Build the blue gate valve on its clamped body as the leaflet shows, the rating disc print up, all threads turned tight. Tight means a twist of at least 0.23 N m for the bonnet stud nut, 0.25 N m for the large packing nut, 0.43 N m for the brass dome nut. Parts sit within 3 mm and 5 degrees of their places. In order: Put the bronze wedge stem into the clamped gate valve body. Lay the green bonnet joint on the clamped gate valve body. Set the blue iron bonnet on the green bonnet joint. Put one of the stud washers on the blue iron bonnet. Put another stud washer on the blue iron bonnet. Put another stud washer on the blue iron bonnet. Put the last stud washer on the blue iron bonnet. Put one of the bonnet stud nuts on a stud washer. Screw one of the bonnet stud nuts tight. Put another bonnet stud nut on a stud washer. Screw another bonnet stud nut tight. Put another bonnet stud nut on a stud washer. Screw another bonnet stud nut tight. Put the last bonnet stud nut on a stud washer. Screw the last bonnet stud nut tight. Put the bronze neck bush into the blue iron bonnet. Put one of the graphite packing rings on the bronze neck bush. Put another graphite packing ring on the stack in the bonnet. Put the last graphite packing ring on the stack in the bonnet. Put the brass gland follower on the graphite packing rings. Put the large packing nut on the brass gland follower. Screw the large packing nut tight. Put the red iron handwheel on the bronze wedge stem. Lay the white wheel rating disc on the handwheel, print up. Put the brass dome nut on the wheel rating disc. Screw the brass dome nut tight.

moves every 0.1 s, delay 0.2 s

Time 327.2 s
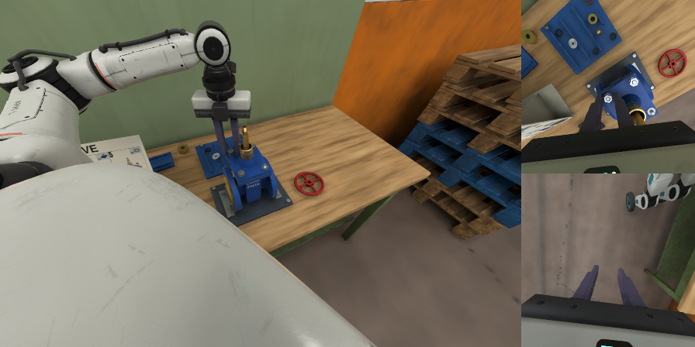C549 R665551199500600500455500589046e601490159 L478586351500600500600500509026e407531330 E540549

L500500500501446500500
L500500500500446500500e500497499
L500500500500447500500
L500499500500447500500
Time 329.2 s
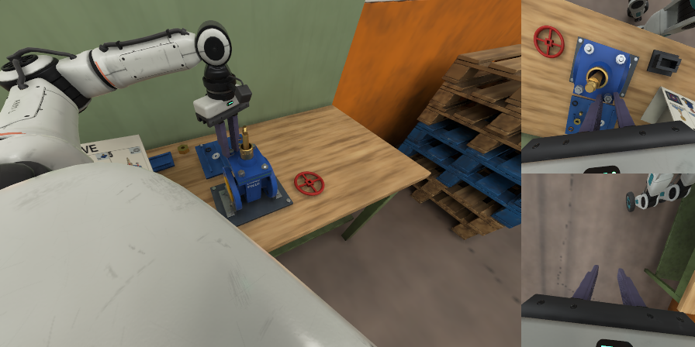C549 R665551199500600500455500589046e601489159 L478585350499600500444500417026e407530330 E540549

L500500500
L500500500500500500486
hold
hold
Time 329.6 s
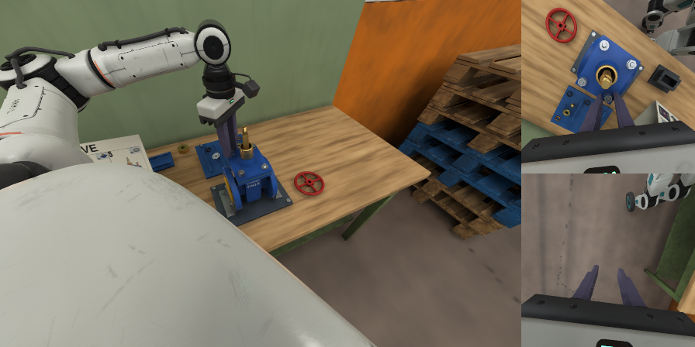C549 R665551199500600500455500589046e601489159 L478585350500600500460500408026e407530330 E540549

hold
L500500500500504500500
L500500500500523500495
L500500500500543500500
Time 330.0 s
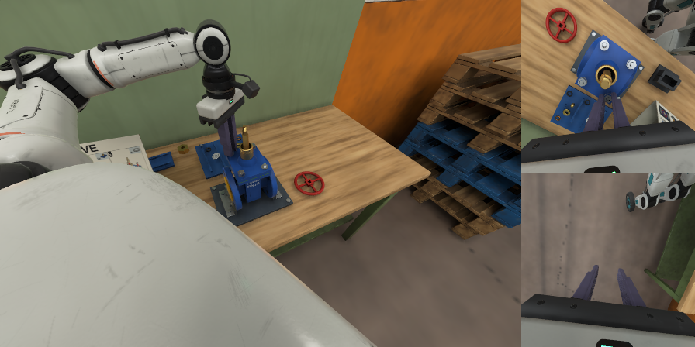C549 R665551199500600500455500589046e601489159 L478585350500600500459500409016e407530330 E540549

L500500500500552500500
L500500500500553501500
L500500500500553501500
L500500500499553500500e500498499
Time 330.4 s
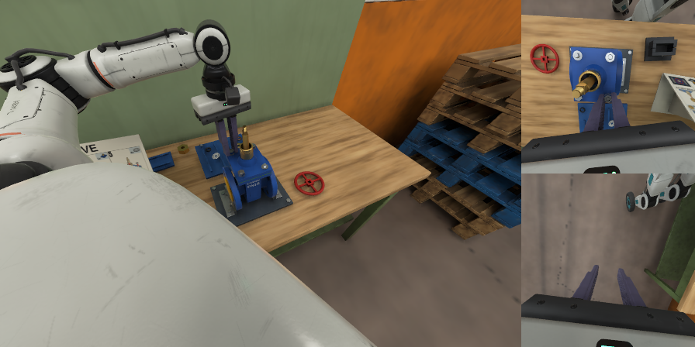C549 R665551199500600500455500589046e601489159 L478585350500600501414500450016e407530330 E540549

L500500500499554500500
L500500500500554501500
L500500500500553501500
L500500500500553500500
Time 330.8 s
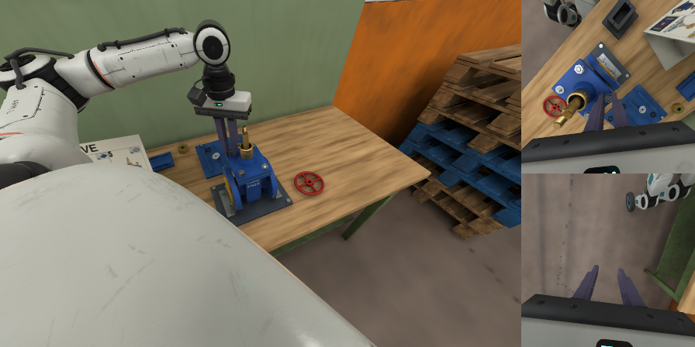C549 R665551199500600500455500589046e601489159 L478585350500600500404500528016e407530330 E540549

L500500500500554500500
L500500500500554500500e501497499
L500500500500553501500
L500500500500553501500
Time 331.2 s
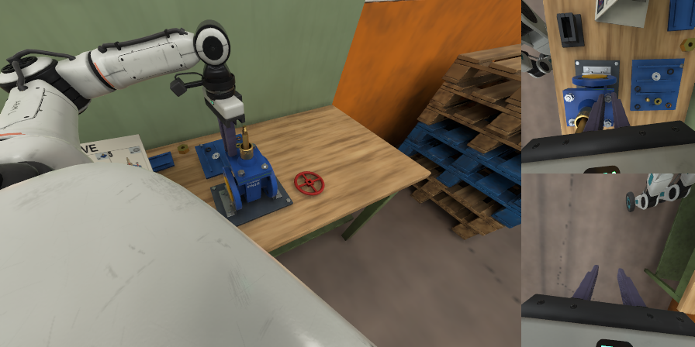C549 R665551199500600500455500589046e601489159 L478585350500600500453500588016e407531330 E540549

L500500500500554500500
L500500500500554500500
L500500500500553500500
L500500500500553501500
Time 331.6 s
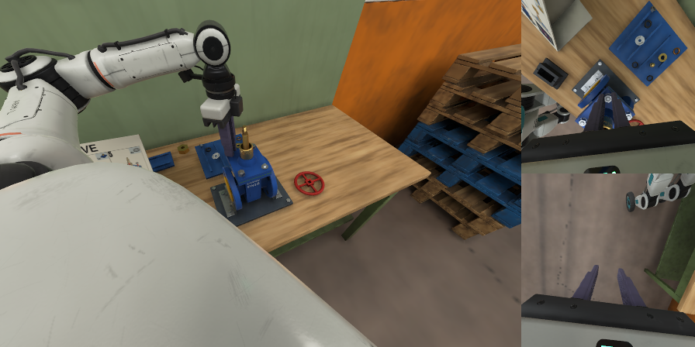C549 R665551199500600500455500589046e601489159 L478586350500600501531499595016e407530330 E540549

L500500500500554501500
L500500500499554501500e500497499
L500500500499554500500
L500500500499553500500
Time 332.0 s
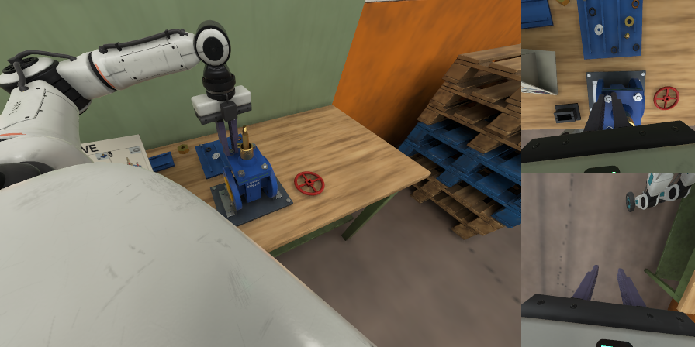C549 R665551199500600500455500589046e601489159 L478586350500600501590500543016e407531330 E540549

L500500500500553500500
L500500500500554500500
L500500500500554500500
L500500500500550501510
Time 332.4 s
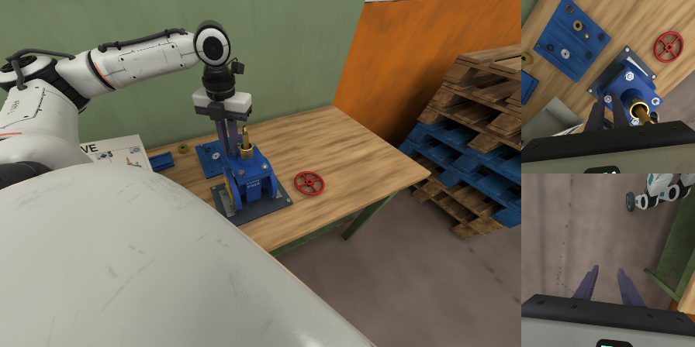C549 R665551199500600500455500589046e601489159 L478586350500600500594500465016e407530330 E540549

L500500500500531501500
L500500500500511500500
hold
hold
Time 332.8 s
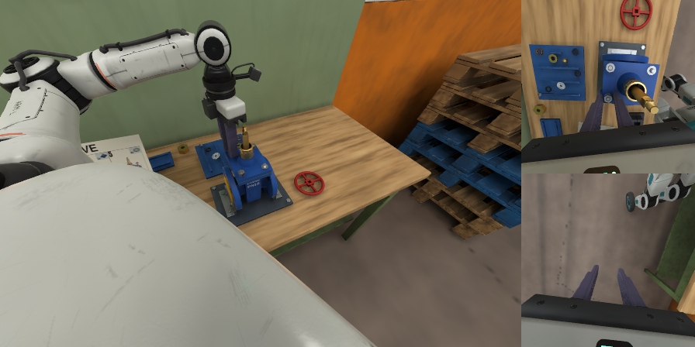C549 R665551199500600500455500589046e601489159 L478586350499600500559501419026e407531330 E540549

hold
L500500500500477500500
L500500500500455500500
L500500500500447500500e500497499
L500500500500447500500
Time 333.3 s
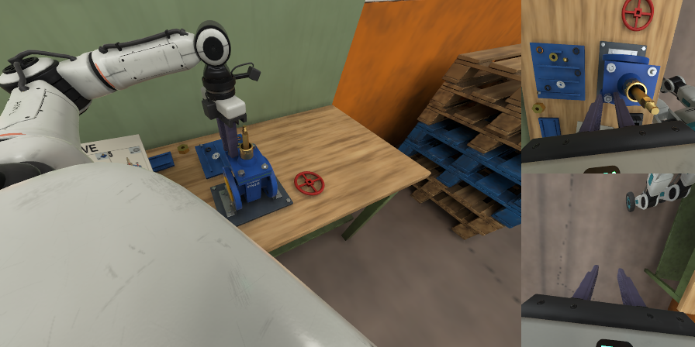C549 R665551199500600500455500589046e601489159 L478586350500600500569501428026e407531330 E540549

L500500500500446500500
L500501500500446500500
L500500500501447500500
L500500500501447500500
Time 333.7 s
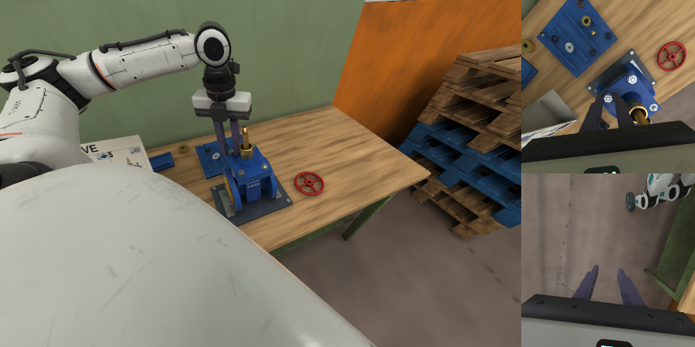C549 R665551199500600500455500589046e601489159 L478586350500600500600500499026e407531330 E540549

L500500500500446500500
L500500500500446500500e500497499
L500500500500447500500
L500500500500447500500
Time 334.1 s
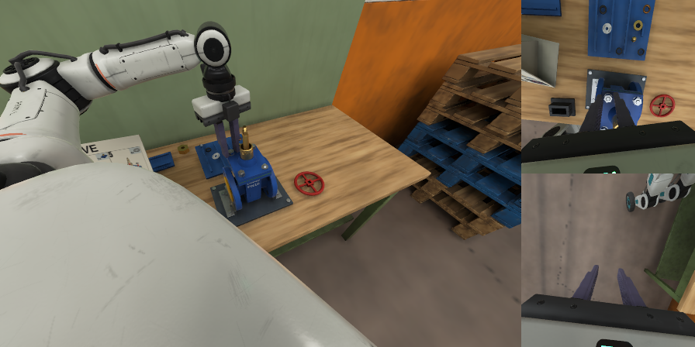C549 R665551199500600500455500589046e601489159 L478586351500600500570500572026e407531330 E540549

L500500500500446500500
L500500500501446500500
L500500500501447500500
L500500500500447500500
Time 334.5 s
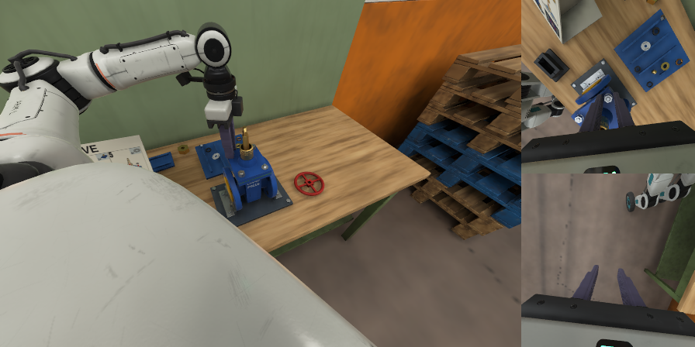C549 R665551199500600500455500589046e601489159 L478586351499600500497500600026e407531330 E540549

L500500500500447499500
Re500500501 L500500500500446499500e499497499
L500500500500446500500
L500499500500447500500
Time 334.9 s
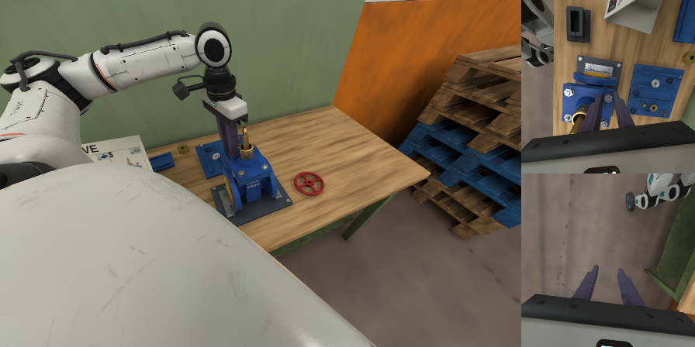C549 R665551199500600500455500589046e601489159 L478586350500600501426499567026e407531330 E540549

L500500499500447500500
L500500500500446500500
L500500500500446499500
L500500500501447499500
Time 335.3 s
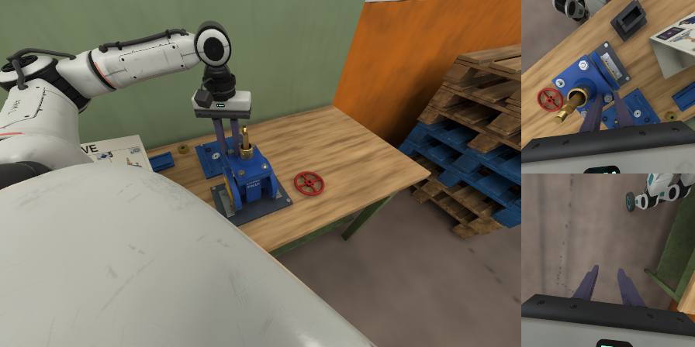C549 R665551199500600500455500589046e601489159 L478586350499600500400499493026e407530330 E540549

L500500500500447500500e500497499
L500500500500450500500
L501500500500469500500
L500501500500489500500
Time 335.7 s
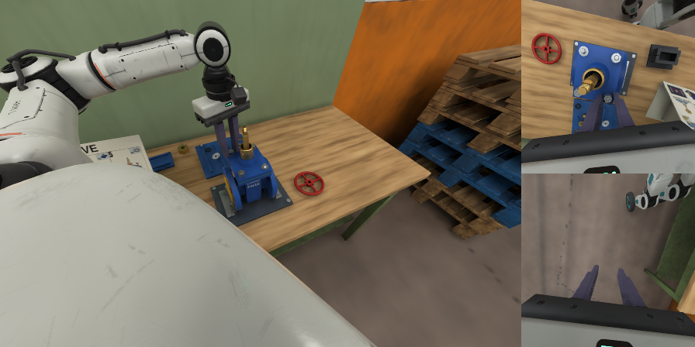C549 R665551199500600500455500589046e601489159 L478586350499600500436500423026e407530330 E540549

L500500500
L500500500500500500486
hold
hold
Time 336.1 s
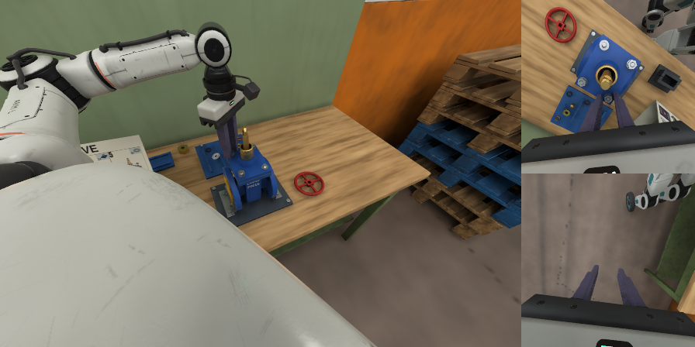C549 R665551199500600500455500589046e601489159 L478586350499600500460500408026e407530330 E540549

hold
hold
hold
L500500500500504500495
L500500500500522500500
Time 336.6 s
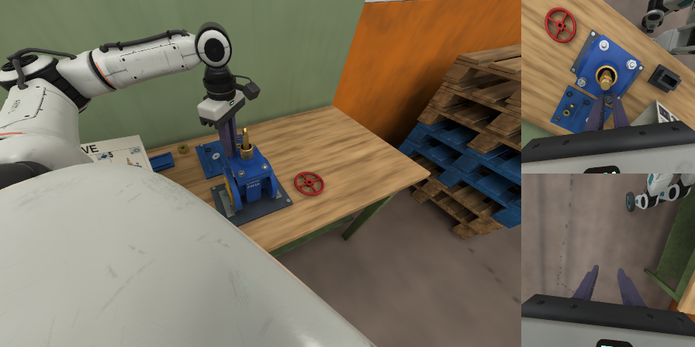C549 R665551199500600500455500589046e601489159 L478586350499600500460500408016e407530330 E540549

L500500500500542500500
L500500500500552500500
L500500500500553500500
L500500500500553500500
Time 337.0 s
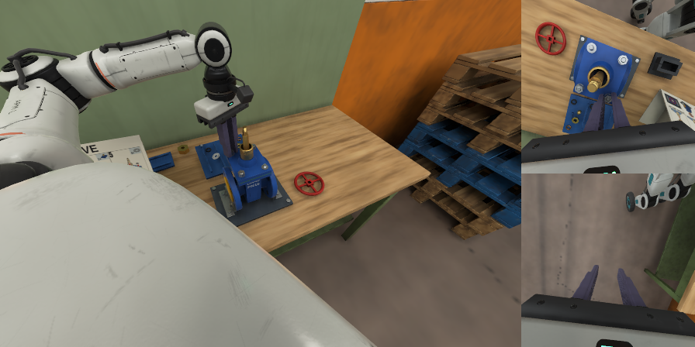C549 R665551199500600500455500589046e601489159 L478586350499600500433500426016e407530330 E540549

L500500500499554500500
L500500500499554500500e501498499
L500500500500553500500
L500500500500553500500
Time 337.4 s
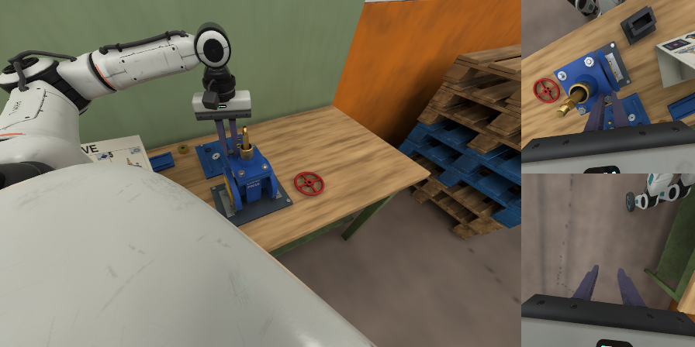C549 R665551199500600500455500589046e601489159 L478586350500600500400500498016e407531330 E540549

L500500500500554500500
L500500500500554500500
L500500500500553500500
L501500500500553501500e501498500
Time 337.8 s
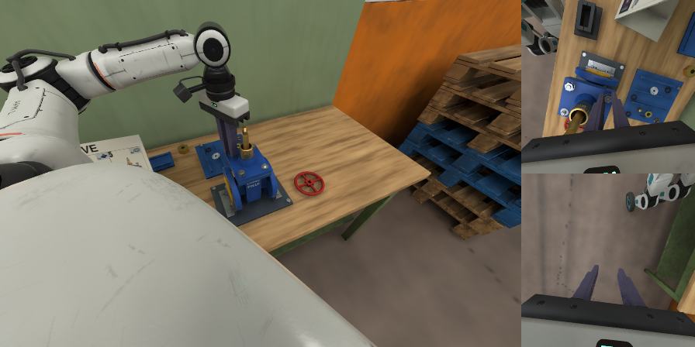C549 R665551199500600500455500589046e601489159 L478586350500600500422500563016e407531330 E540549

L501500500500554501500
L501500500500554500500
L501500500500553500500
L501500500499553500500
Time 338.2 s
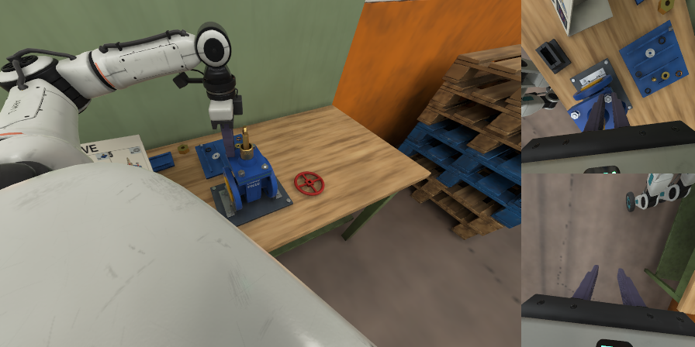C549 R665551199500600500455500589046e601489159 L478586350499600501501499600016e407530330 E540549

L501500500499554500500
L500500500500554500500
L500500499500553500500e500498499
Re501503499 L500500499500553500500
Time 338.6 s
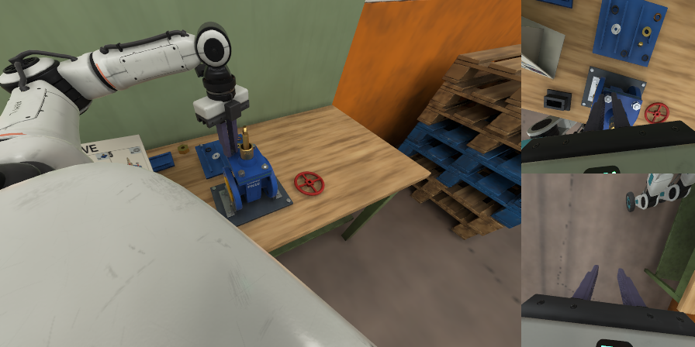C549 R665551199500600500455500589046e601489159 L478586351499600500573500568016e407531330 E540549

L500500499500554500500
L500500499499554501500e500498499
L500500499499554501500
L500500499499553500500
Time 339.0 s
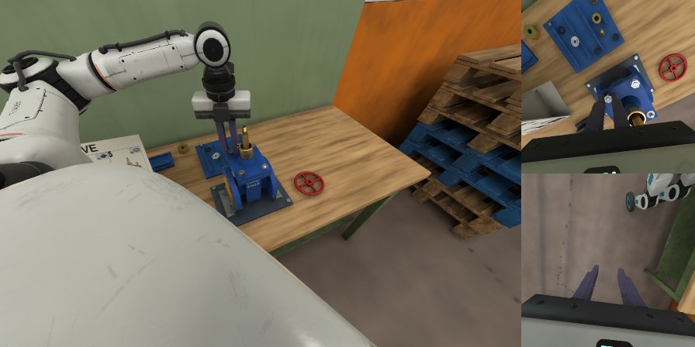C549 R665551199500600500455500589046e601490158 L478586351500600501600500495016e407531330 E540549

L500500499500550500510
L500500499500531500500
L500500500499511500500
hold
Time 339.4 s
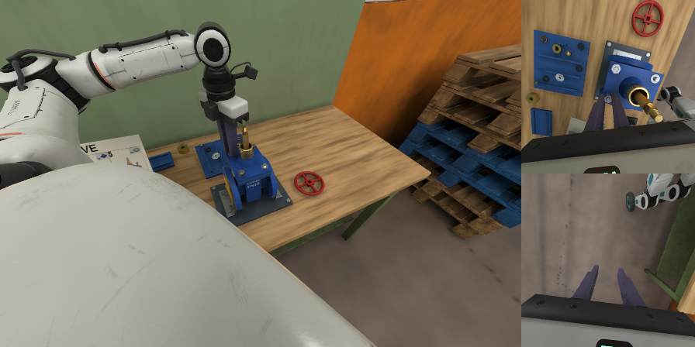C549 R665551199500600500455500589046e601490158 L478586350500600501567501426016e407531330 E540549

L500500500
hold
hold
hold
L500500500501481500500
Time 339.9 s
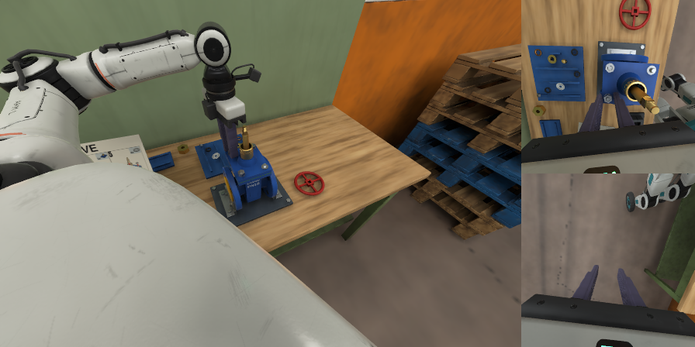C549 R665551199500600500455500589046e602490159 L478586350500600500559500419026e407531330 E540549

L500500500501461500500
L500500500500454500500
L500500500500454500500
L500500500500454500500
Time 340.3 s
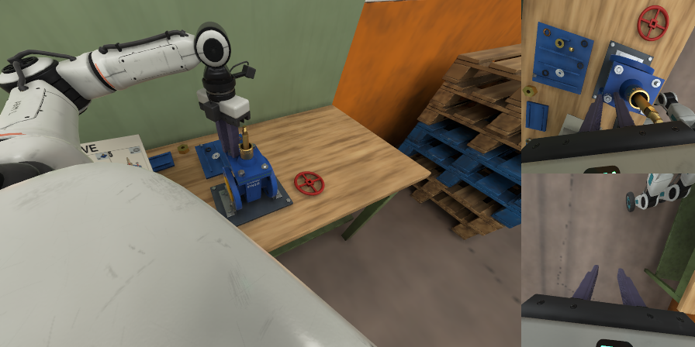C549 R665551199500600500455500589046e601490159 L478586350500600501584501446026e407531330 E540549

L500500500500453500500e500497499
L500500500500453500500
L500499500500454500500
L500500500500454500500
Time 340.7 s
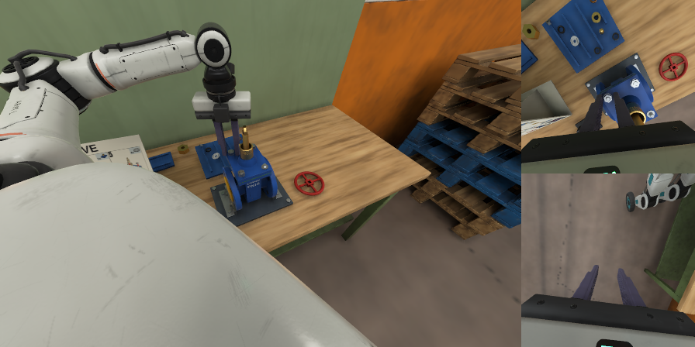C549 R665551199500600500455500589046e602490158 L478586350500600500599500514026e407531330 E540549

L500500500501454500500
L500500500501454500500
L500500500500457500500
L500500500500473500500
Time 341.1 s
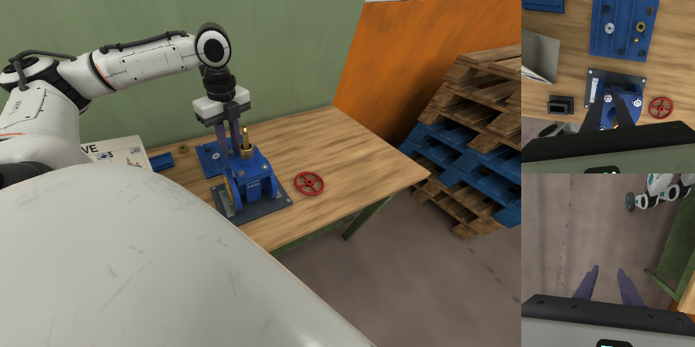C549 R665551199500600500455500589046e602490158 L478586350500600501568500574026e407531330 E540549

L500500500500490500500
hold
hold
L500500500500501500474
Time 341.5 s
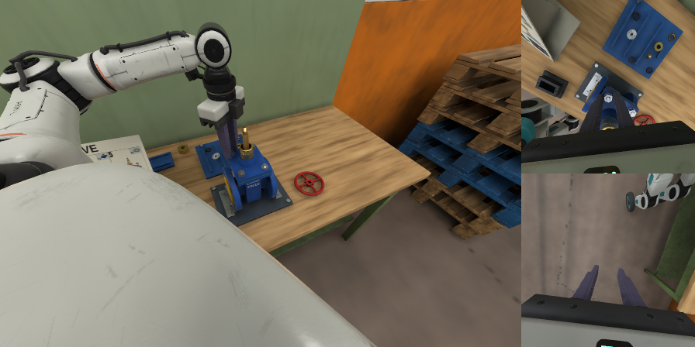C549 R665551199500600500455500589046e602490158 L478586350499600501540500592026e407531330 E540549

hold
L500500500500500500500
hold
hold
hold
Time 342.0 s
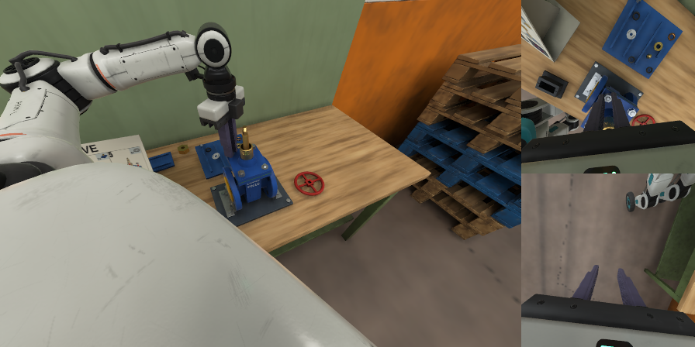C549 R665551199500600500455500589046e602490158 L478586350499600501540500592016e407531330 E540549

L500500500500503500500
L500500500500515500500
L500500500500529500500
L500500500499535500500e500498499
L500500500499536500500
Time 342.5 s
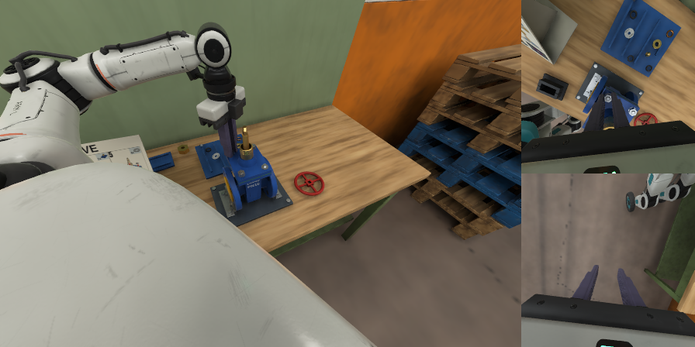C549 R665551199500600500455500589046e602490158 L478586350500600501549500587016e407531330 E540549

L500500500500532500500
L500500500500528500500
L500500500500527500500
L500500500500527501500
